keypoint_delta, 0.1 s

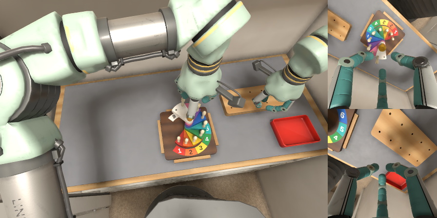R 307 514 258, 0 100 0, 98 0 21, 18, tips 0 -17 147, 15 9 147, -15 8 146. L 60 402 212, 0 100 -1, -28 -1 -96, 44, tips 0 30 146, 26 -16 147, -26 -15 146. Base. Camera 683, -5 90 43, 100 5 0

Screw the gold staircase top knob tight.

done
